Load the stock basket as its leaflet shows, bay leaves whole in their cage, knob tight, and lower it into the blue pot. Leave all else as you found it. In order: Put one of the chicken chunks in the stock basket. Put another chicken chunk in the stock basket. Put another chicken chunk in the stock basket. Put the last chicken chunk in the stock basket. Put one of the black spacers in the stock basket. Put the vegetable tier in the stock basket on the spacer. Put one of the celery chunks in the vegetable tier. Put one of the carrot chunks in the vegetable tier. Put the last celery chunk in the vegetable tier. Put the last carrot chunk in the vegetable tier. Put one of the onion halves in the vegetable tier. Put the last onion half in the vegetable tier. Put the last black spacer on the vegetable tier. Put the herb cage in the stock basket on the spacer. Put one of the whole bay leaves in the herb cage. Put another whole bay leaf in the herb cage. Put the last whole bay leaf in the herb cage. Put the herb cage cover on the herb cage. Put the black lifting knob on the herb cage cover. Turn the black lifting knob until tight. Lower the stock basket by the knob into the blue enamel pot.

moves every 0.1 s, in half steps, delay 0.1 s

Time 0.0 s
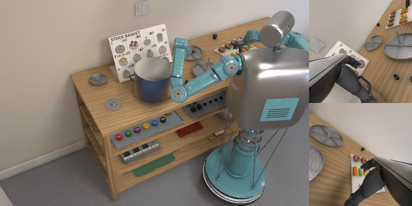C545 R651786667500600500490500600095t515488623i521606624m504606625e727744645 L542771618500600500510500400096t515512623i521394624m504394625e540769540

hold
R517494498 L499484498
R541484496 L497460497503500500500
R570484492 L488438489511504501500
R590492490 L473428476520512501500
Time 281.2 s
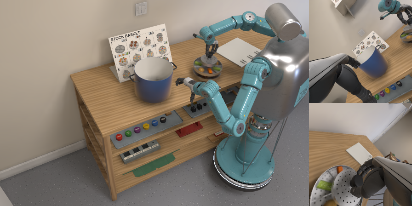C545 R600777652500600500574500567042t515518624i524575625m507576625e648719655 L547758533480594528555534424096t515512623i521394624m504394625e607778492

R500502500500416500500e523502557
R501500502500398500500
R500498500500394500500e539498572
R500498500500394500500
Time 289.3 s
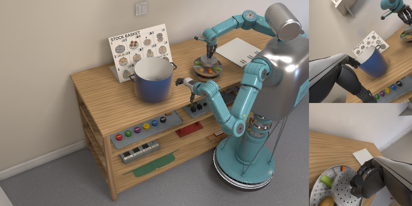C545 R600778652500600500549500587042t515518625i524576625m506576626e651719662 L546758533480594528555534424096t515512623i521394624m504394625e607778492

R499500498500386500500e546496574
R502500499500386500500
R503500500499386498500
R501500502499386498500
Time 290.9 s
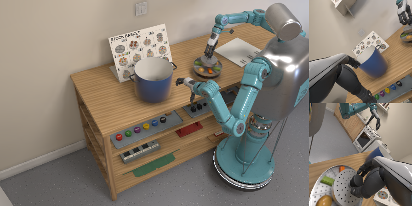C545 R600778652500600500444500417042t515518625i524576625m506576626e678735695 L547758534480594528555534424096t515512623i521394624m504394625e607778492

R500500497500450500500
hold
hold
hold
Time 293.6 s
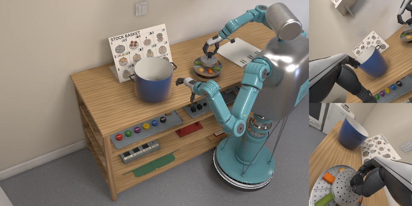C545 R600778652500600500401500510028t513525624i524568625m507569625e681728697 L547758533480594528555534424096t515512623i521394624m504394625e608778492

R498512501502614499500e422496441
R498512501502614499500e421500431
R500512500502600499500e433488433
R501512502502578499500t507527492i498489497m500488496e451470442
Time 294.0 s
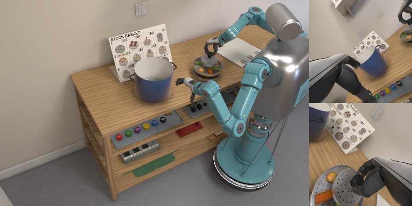C545 R600778652500600499439500579028t512524624i524568625m506569625e666726685 L547758533480594528555534424096t515512623i521394624m504394625e607778492

R501512502502564499500e463480452
R501512502502560499500t510527492m499486496e467502457
R501512502500558500500e473512463
R501512502499558498500
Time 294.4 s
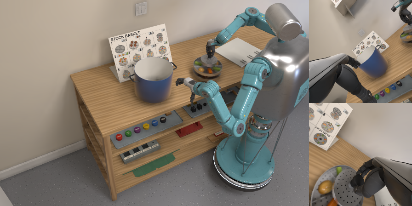C545 R600778652500600500485500599028t510525624i524567625m507570625e657722675 L547758533480594528555534424096t515512623i521394624m504394625e607778492

R503512500499560498500t513526492
R503512500500560497500e476506460
R503510500502560499500t515525493e479488458
R503510500500560500500e480488459
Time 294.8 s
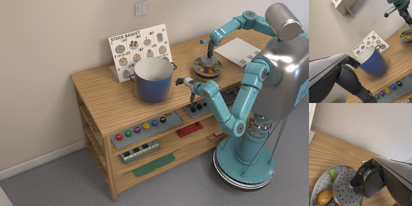C545 R600778652500600500526500596027t508525623i525567625m506569625e653724667 L547758533480594528555534424096t515512623i521394624m504394625e607778492

R503510500500560500500t517524493m499487496e483490459
R503510500500560500500e483494459
R498510501500546500500t519523493m499489496e488498468
Rm500491496
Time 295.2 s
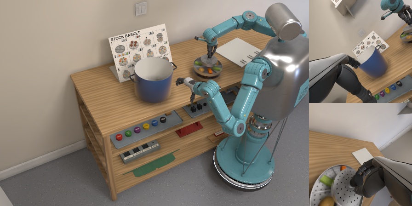C545 R601778651500600500563500578026t507526623i525568625m506567625e649721659 L547757533480594528555534424096t515512623i521394624m504394625e607778492

R497508503t515521494m500496498
Rt513520494i496485496m500498499
Rt510519495
R495504507t505509498i498492499m500499500
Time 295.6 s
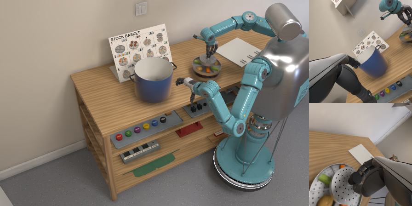C545 R600778651500600500570500572024t515527623i525571625m505563623e649720657 L547758533480594528555534424096t515512623i521394624m504394625e607778492

R491498514t499499500i501500500m500501500
R489496515t500499500i502501500
R494496508500502500500t500498500i501501500m500502500
R498498501t501498500i501502500m500503500
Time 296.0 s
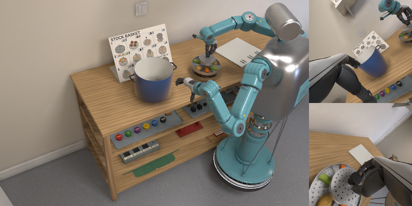C545 R599778653500600500570500571027t514525624i525573626m505563623e648720656 L547758533480594528555534424096t515512623i521394624m504394625e607778492

Rt501498500i500503500m500504500
R500502500500470500500t501493500i499505500m500510501e507498520
R500502500500424500500i499502500m501509502e522494552
R500500500500392500500t501495501i499501500e533500574
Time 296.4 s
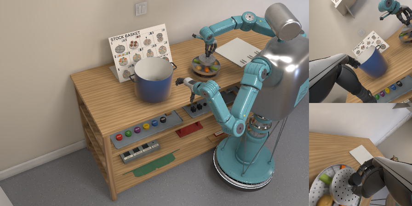C545 R599778653500600500564500577035t514522624i525576626m505569624e649720657 L546758533480594528555534424096t515512623i521394624m504394625e607778492

R500500500500384500500m501503501
R500500500500384500500
R500500500499384498500
R502500499499382498500i499499500e566504581
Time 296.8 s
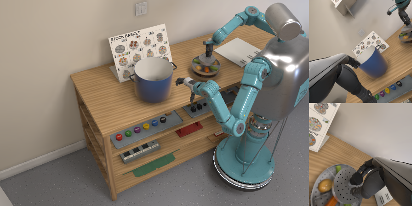C545 R598778653500600500487500599044t515517625i524577626m506576625e657718673 L546758533480594528555534424096t515512623i521394624m504394625e607778492

R502500499499382498500
R502500499500414500500
R502500499500460500500
hold
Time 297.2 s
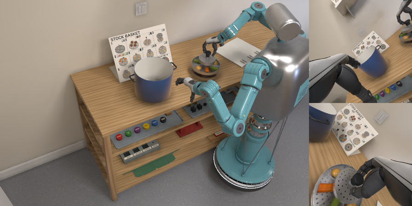C545 R599778654500600501421500561045t515517625i524577626m506577625e671719689 L547757534480594528555534424096t515512623i521394624m504394625e607779492

hold
Rt500501500
R494500505t500507500
R489500509t500508500
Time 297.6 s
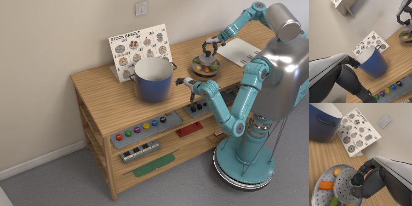C545 R599778653500600500418500557045t515517625i524577626m506577625e672719689 L547758534480594528555534424096t515512623i521394624m504394625e607778492

R492502509t500508499i500495499m500496499
Rt501516496i499489498m500490498
R498506501t502526492i499485497m500485496
R497512503498504501500t502527491i499487497m499488496
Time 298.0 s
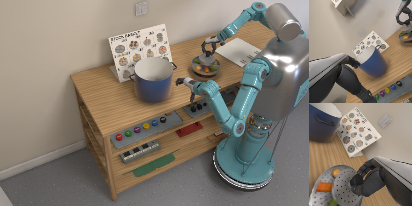C545 R598778655501600500418501557032t516524624i523571625m506572624e672720689 L547758533480594528555534424096t515512623i521394624m504394625e607778492

R497512503500520500500t502528490i499487497m499488496e487498488
R497510503500538500500
R498510504502550499500t504528491
R500510506500552500500t508528491
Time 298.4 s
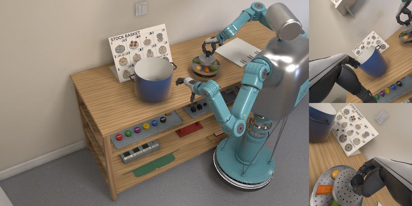C545 R597778654500600500426500568028t512525624i524568624m506570624e669719687 L547757533480594528555534424096t515512623i521394624m504394625e607778492

R501510504500552500500
R501510504502552499500t513528491
R502510506502554499500e470504465
R503510503502550499500t517527491i497491498
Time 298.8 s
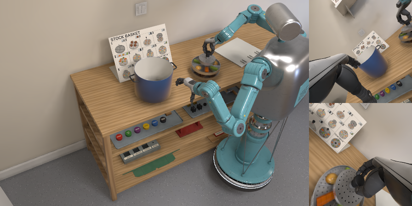C545 R597778654500600500455500589027t506526623i525567624m506571624e662721681 L547758533480594528555534424096t515512623i521394624m504394625e607778492

R503510500500532497500
R502510499499514498500t519527492m499486496
hold
Rt518526491
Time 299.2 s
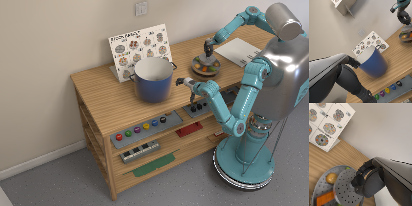C545 R597778655500600500476500597027t508526623i525567625m506571624e659721676 L547758533480594528555534424096t515512623i521394624m504394625e608778493

R501508502t512520494i498492498m500489497
R504504505t504507499i499497499m500496499
R505498506t498500500i500501500m500501500
R505496506t499499500
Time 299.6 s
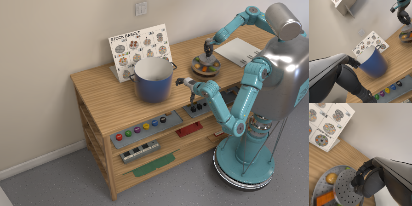C545 R597778655500600500476500597029t509525624i525568625m506572625e659721676 L546758533480594528555534424096t515512623i521394624m504394625e608778492

Rt499499499i500502500m500502500
Rt499499499i500502500m500503500
R501500502t500494500i500506500m500506500
Rt504492500i499507500m500506500
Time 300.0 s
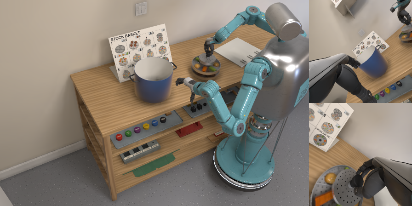C545 R598778656500600500477500597035t508522623i525571625m506575625e659721677 L547758533480594528555534424096t515512623i521394624m504394625e607778492

Rt506494501m500503500
Rm500499501
Rt503500501
R500496500
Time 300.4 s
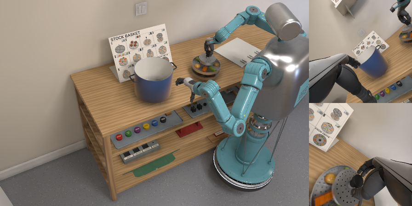C545 R598778656500600500477500597047t514515624i524577625m506578625e659721677 L547758533480594528555534424096t515512623i521394624m504394625e607778492

R505476503i500500501e504480502
R515454511e518452508
R537444526e538440525
R558444539e557432535
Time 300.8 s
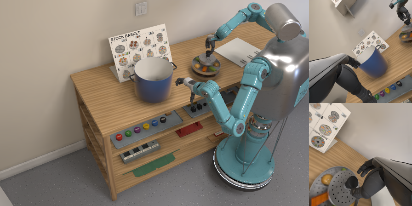C545 R600771657500600500477500597046t515516624i524577626m506577626e661716678 L546758533480594528555534424096t515512623i521394624m504394625e607778492

R571462547e567452545
R572478549e570460543
R561496539e559466531
R542506527
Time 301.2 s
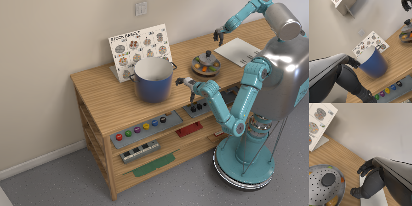C545 R615764667500600500477500597046t515516624i524577626m506577626e675705687 L547757534480594528555534424096t515512623i521394624m504394625e607778492

R520508514
hold
hold
hold
B500503500
